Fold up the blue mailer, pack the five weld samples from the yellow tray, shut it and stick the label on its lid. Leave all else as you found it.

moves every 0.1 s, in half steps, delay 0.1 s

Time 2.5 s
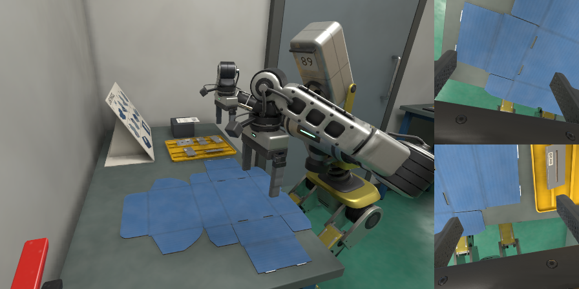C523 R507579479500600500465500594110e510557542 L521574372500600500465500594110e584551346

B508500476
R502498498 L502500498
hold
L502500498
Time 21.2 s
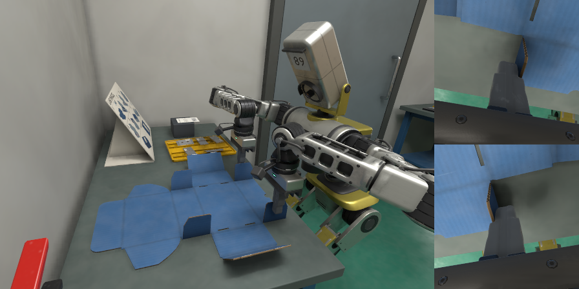C523 R522606446500600500471500596000e504557515 L541606384500600500470500595000e594562335

hold
R488492518 L505468489
R475484529 L508438487e512476502
R466472520 L506432517
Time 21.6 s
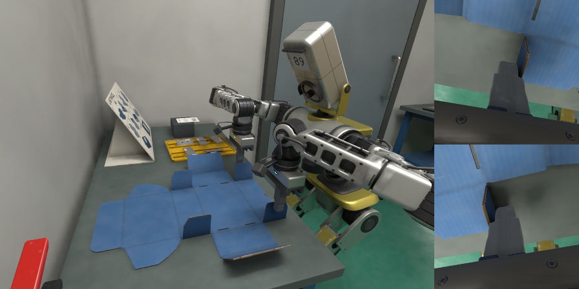C523 R521605448500600500471500596000e504557517 L542601383500600500470500595000e594561335

R462462501 L503444554
R461458491 L498468579
R460460487500504500518 L498490593
R456466483500522500500 L498502597
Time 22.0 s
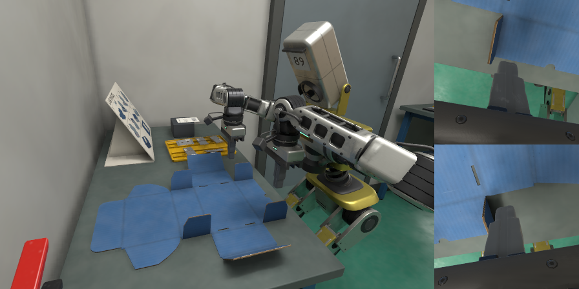C523 R512597448500600500471500596000e505555519 L542592395500600500470500595000e588553339

R453472482500544500539e506478481 L498504599e432462549
R451482478500556500500e505478477 L496502599e433460557
R449490476500560500520 L496502599e433464563
R446496475500562500500 L496504597
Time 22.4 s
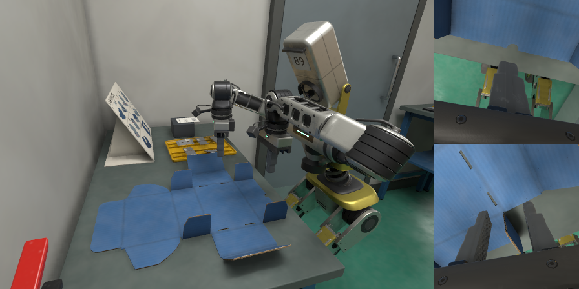C523 R502591444501600500504500600054e505551515 L541592417500600499470501595000e572545350

R446496475500562502521 L496504597
R448498472500562502500 L496508597
R448500472500562502510 L498518593
R446500475500562500500 L495546569
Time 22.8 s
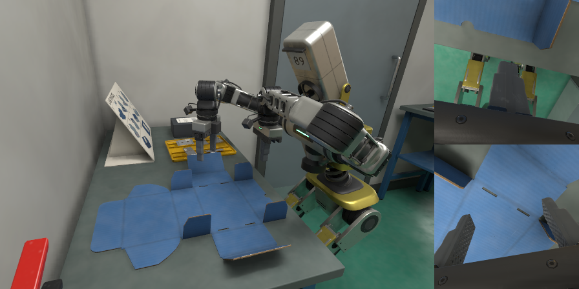C523 R490591438501600500550500587090e506550508 L541594438500600499470501595000e558539366

R448498474500562500500 L493572543e467518538
R448500472500562502500 L495572521
R448500472500560502500 L497554508
R450510474500554500500 L498528502
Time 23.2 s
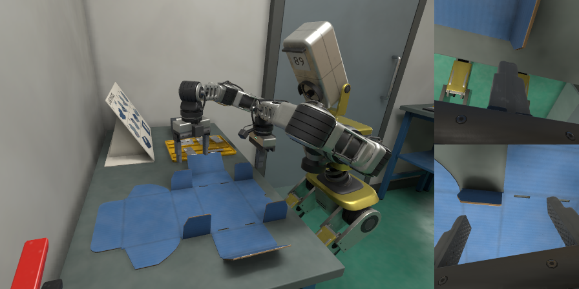C523 R479590432501600500584499554090e508550497 L539607447500600499470501595000e550542376

R457524475500546500500
R471540481500526502500
R487552490
R495558493
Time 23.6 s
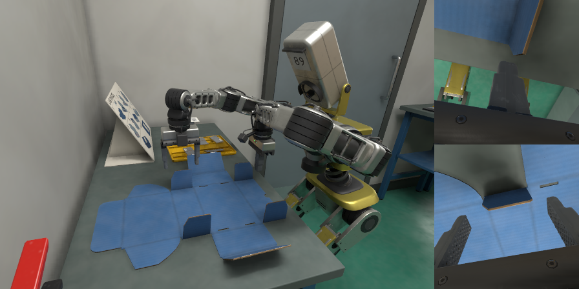C523 R471597427501600500596499529090e510553487 L539609447500600500470500595000e549543376

R499558496
R501546496
R502532498
R502516498
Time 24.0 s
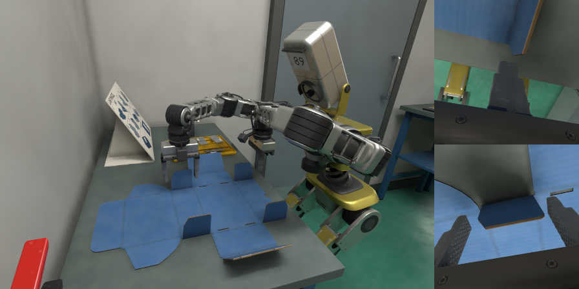C523 R471608426500600500596500530090e508559487 L539609447500600500470500596000e549543376

hold
R500500500
hold
R502500502 L496500501
R509500505 L484500498
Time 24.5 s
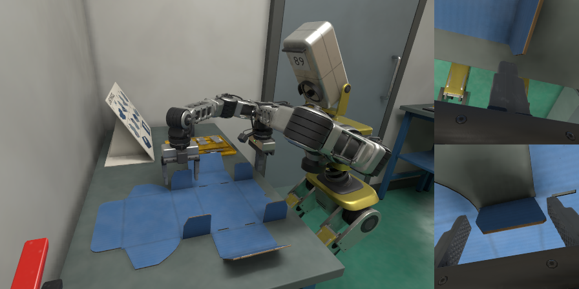C523 R471609426500600500595500530090e508560488 L539609447500600500470500595000e549543376

R517498508 L471500496
R519490508 L473494493
R517484506 L481484494499500504500
R521480505 L481478494497500508500
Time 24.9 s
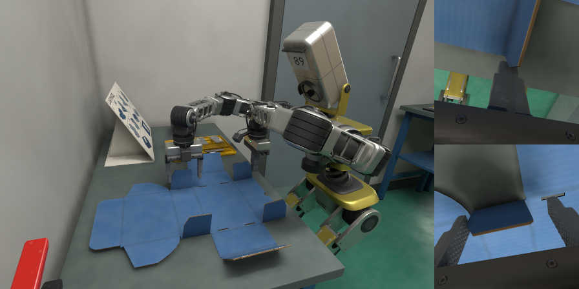C523 R474608428499600500596501530091e507559491 L535608446500600500470500596000e548545376

R527478507 L475478493497500510500
R531478508 L469476492497498510500
R535480508 L462476489496498513500
R541484509 L460480487496500515500
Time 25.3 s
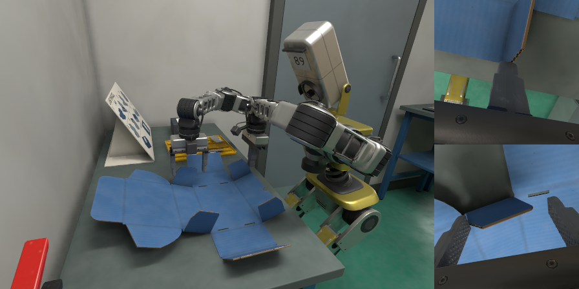C523 R478602429498600499596502529091e506555495 L531603445495600498470500596000e550542376

R544486511501500494491 L456484485496500515500
R542494511 L454490486496498513500
R537500509503498494490e502488516 L456496485495498511500
R535504510 L458502485497500510500
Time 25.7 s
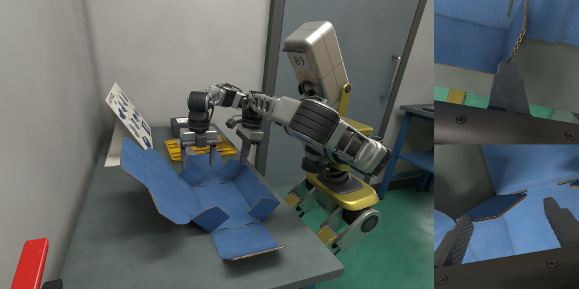C523 R485598431498600499596503529076e506552500 L523598443486599495470500595000e551540376

R534510510503500494496 L462506487497500510500
R531512508501500494500 L483508492499500504500
R529516508501496494500 L506508501500500498500e502496502
R528518513501480496500 L527508507501500494500e502494502
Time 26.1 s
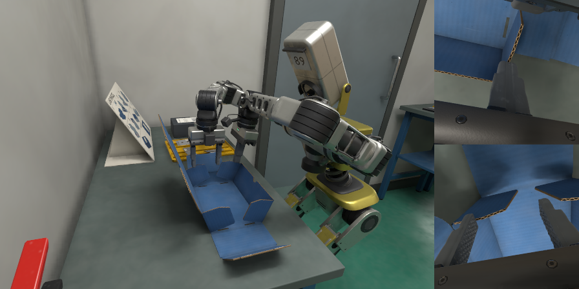C523 R492597433498600499596502529073e507550503 L518598441481598494471500596000e551540376

R525520519503462496500 L544512511503500492500e502496502
R517520522503450496500 L564518514502500488500
R510520519501448496500 L580528514502498486500
R506520513501462496500 L580548510504500487500
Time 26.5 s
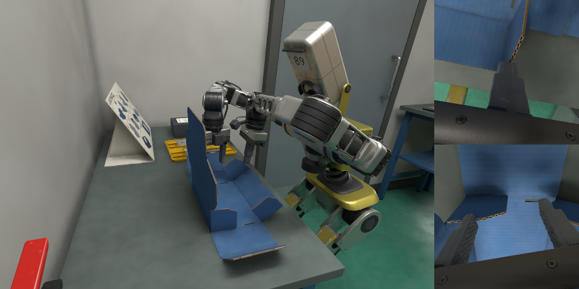C523 R496599436498600499586502551072e506551508 L527600443486599496471500596000e552539376

R503520506503476496500 L563564502503500492500
R502520502 L523556493501500494500
L489536489
L472506487500500502500
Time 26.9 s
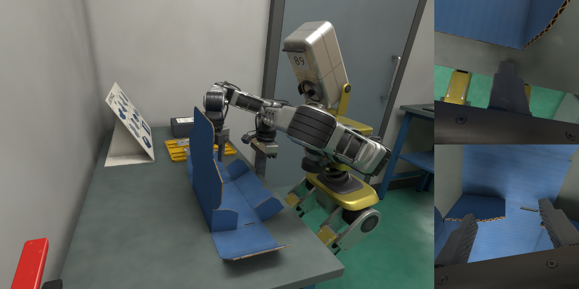C523 R496599438497600498575503566073e505552510 L539612444493600498470500596000e550543375

L468480488499500508500
L464464488496500517500
L458462489493500523500
L448468484491500527500e517466508
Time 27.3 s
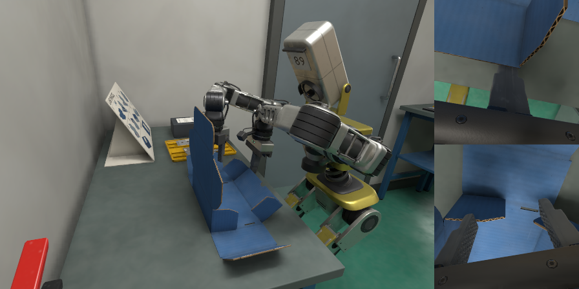C523 R496599438497600498575503566073e505552510 L532607442485599495470500596000e551542374

R504518499 L443474483490500532500e515470508
L448484484490500532500e511476509
L460490487492500529500e507484509
L473494491495500523500e503490508
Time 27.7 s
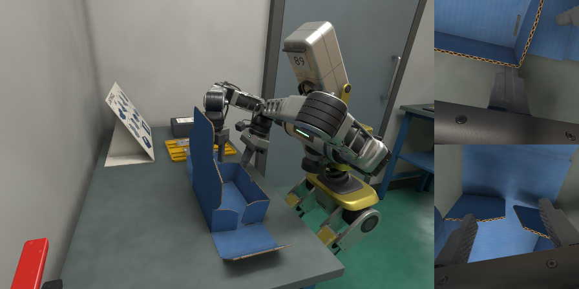C523 R496599438497600498575503566073e505552510 L522602438463592488470500595000e554536375

R504518499505500491507 L483500496496500515500e501494506
R510514499510508485500 L492502497e501496504
R512508497515522478500 L496502499
R515510492514542480500
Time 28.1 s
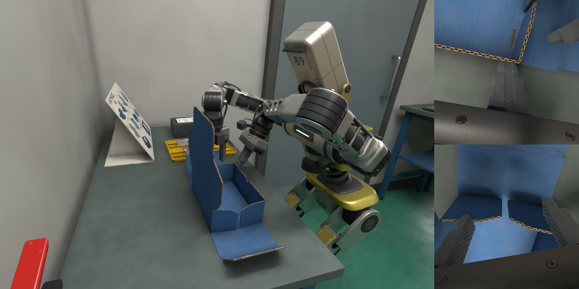C523 R497599438502600501578498562080e505552509 L519602438455588486470500596000e554534377

R517512488507556489494
R511516489502548500500
R507518493499528506484
R501516496499512506500
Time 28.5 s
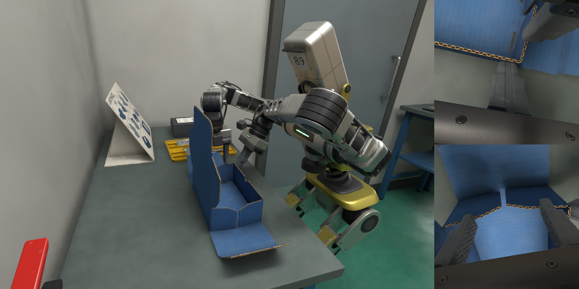C523 R498599435503600500594497533063e506551506 L519602438455588486470500596000e554534377

R500514498501504504500
hold
hold
L527486470501500494500
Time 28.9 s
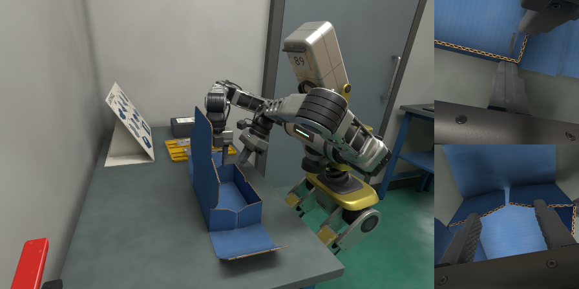C523 R498599435499600500595501530062e506550506 L519602438455588486470500596000e554534377

L553470439504502487500
L554468419504502485500
L539472408504502485510
L530476403502502488507e583526409
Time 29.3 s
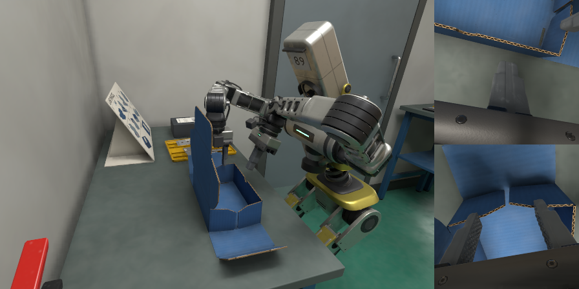C523 R498599435500600500595500530062e506550506 L528596424462592489471500596003e564535364

L524478400503502490507e588532418
L505478399e582538431
L487482399500500498512
L466490406
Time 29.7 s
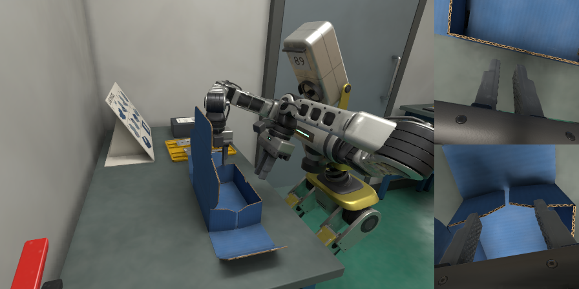C523 R498599435500600500595500530062e506550506 L531591402467594491473499596029e582542346

L447496412498500498503
L431506420
L427514433500500500500
L434520454e484510502
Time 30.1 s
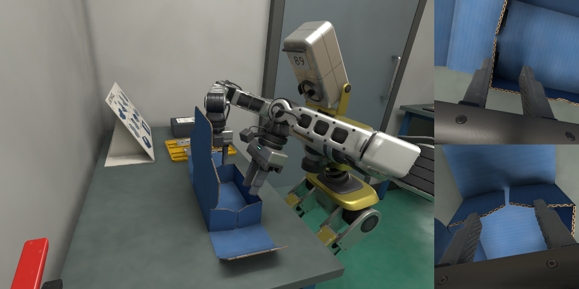C523 R498599435500600500595500530062e506550506 L521590386467594491473500596032e589550340

L449520476
L471512492
hold
L498502500
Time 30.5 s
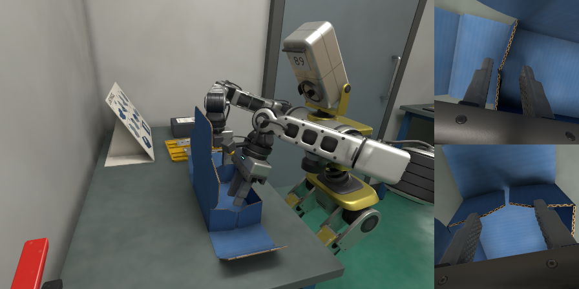C523 R498599435500600500595500530062e506550506 L511594379467594491473500596032e586551340

hold
L498508500
L494540497497500508500
L489576495496500515500
L492592499497500510500
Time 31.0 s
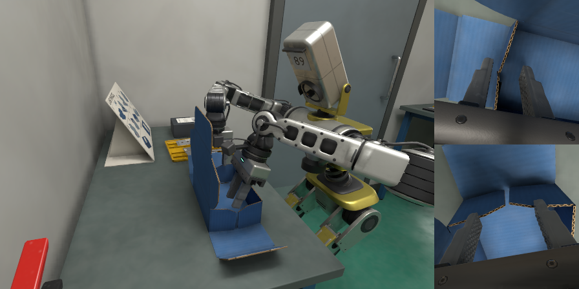C523 R498599435500600500595500530062e506550506 L510597379465593490473500596032e586553340

L496584501499500504490e495528495
L498560502e494516499
L499534504500500500478
L499516504
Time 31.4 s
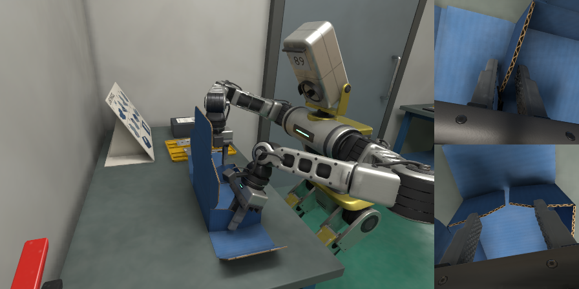C523 R498599435500600500595500530062e506550506 L509613378460591488473501596022e585559338

hold
hold
R500508498 L500510500500500500500
R500484500 L500516500
R499458504500498498492 L500522500
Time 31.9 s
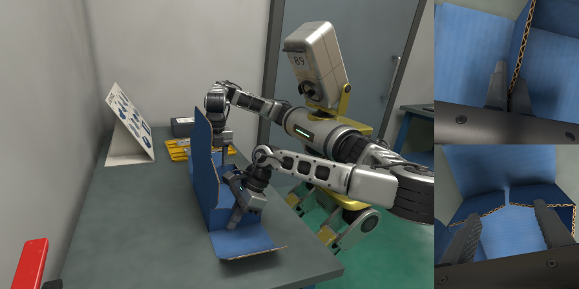C523 R498599435500600500595500530062e506550506 L509615379460591489473500596002e585560338

R493450521496486501500 L500524500
R485462540493472505485
R480484553489460507500
R479498557485450508486
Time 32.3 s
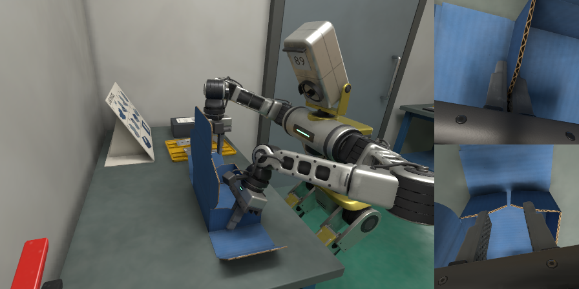C523 R497590439498600497592503540039e507547512 L509615379460591489473500596002e585560338

R479504559485444508500e503522586
R479506559485444508485e509524584
R481506559487444508500
R481506561487444508490
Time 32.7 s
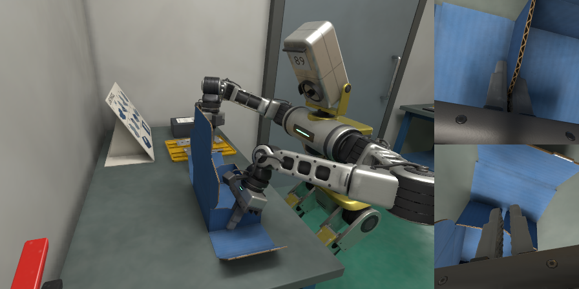C523 R492590454496598482565516575010e507552530 L509615379460591489473500596002e585560338

R483506561485444508500
R483508559485444508500
R483512559485444508500
R485518554485444508500
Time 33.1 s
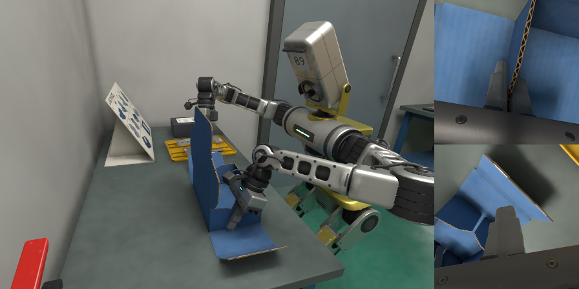C523 R489592467500595470527529592000e511560547 L509615379460591489473500596002e585560338

R489536542485444508500
R493552523487446508500
R499562506489454507500
R501564494491466505500e505524509
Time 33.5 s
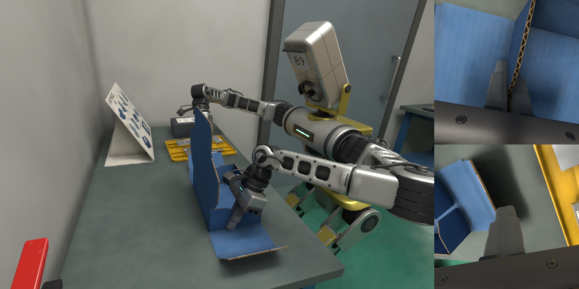C523 R487600475509592461487540591000e516569557 L509615379460591489473500596002e585560338

R501554492496482502500
R501538492
R499520494
R498508498500500500500
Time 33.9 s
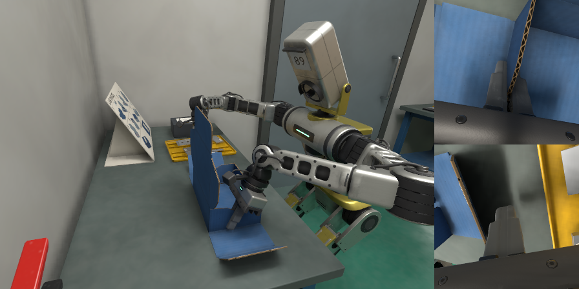C523 R487610474512591459476542587000e516573558 L509615379460591489473500596002e585560338

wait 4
R498500498
hold
R498502498
R498502498
hold
hold
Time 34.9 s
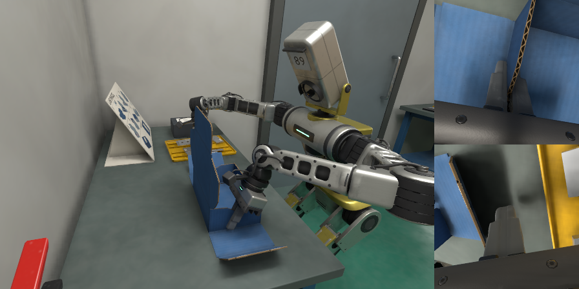C523 R487611474511591459476542587000e516573557 L509615379460591489473500596002e585560338

R506520467
R514536436
R516534432
R513520444
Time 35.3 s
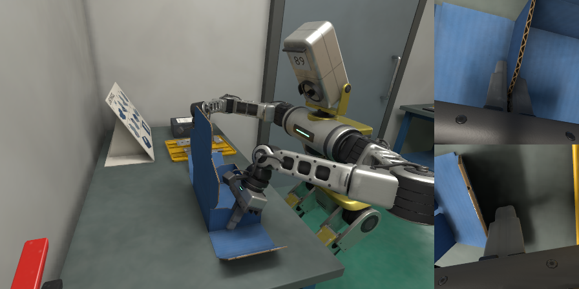C523 R489614467512591459476542587000e513574553 L509615379460591489473500596002e585560338

R509508463
R505500477
R502488488504500501500
R501470490508500501500
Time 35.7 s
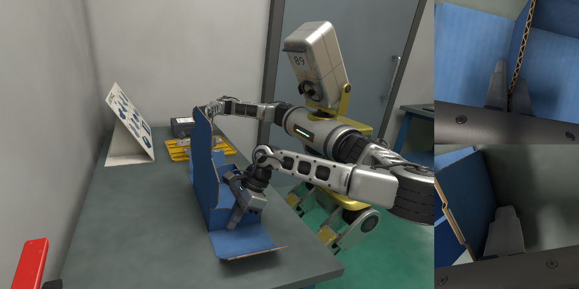C523 R491616458511591460476542588000e510575548 L509615379460591489473500596002e585560338

R502456486510500503500
R503448479515500504510e485460464
R505446473517498504500e484452452
R506448469515498504526 L500526500499500496500
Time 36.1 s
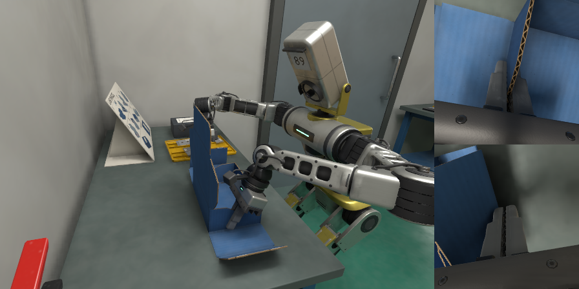C523 R492607456509595470475531592009e507569542 L509615379459590489473500596003e586560338

R508456465515500504500
R509466459515500504522
R511476456512500502500
R510486454508500501514
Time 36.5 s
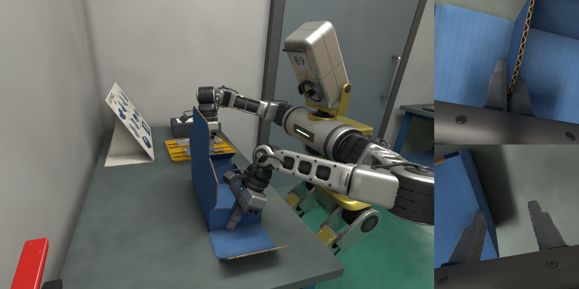C523 R494597448505598480474521594050e505560530 L509615379459590488473500596002e585560338

R510496454504500501500
R508504455
R507514461
R506522469500498500480
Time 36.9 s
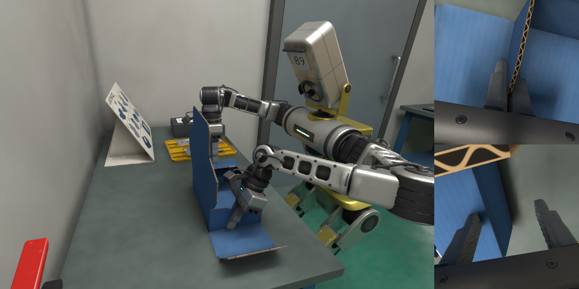C523 R497596439504598483474518595063e504558519 L509615379459590488473500596002e585560338

R506522471504500499500
R504522469508500503492
R501528478512500513500
R495536489511500525496
